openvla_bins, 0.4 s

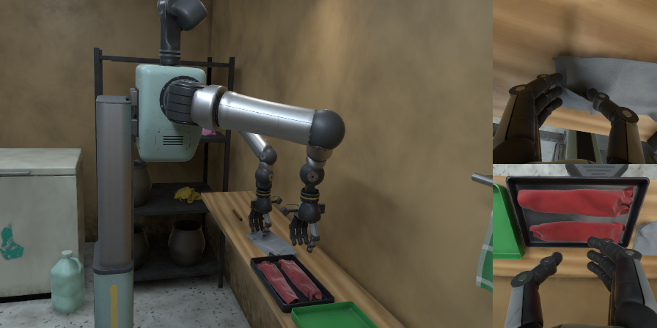R 190 257 1349, -6 97 23, -39 -23 89, 39, tips 0 -29 145, 23 28 147, 0 27 147, -23 27 147. L 61 274 1741, -5 97 22, 47 22 -86, 38, tips 0 29 145, 23 -27 147, 0 -27 147, -23 -27 146. Base. Camera 691, 6 -97 -23

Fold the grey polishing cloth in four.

128 128 128 128 128 128 79 128 128 128 128 128 128 128 128 128 128 128 128 128 126 128 128 128 128 90 128 129 128 128 127 128 128 127 128 128 127 128 128 128 128
